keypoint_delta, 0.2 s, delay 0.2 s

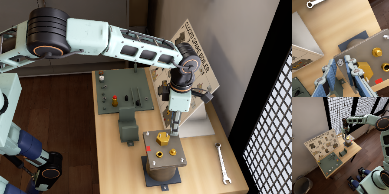R 132 794 668, 1 100 -1, -9 -1 -100, 22. Base. Camera 1735, 3 70 71, 100 -5 0

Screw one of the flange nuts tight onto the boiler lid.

R500500500467501488533501512 B500500500
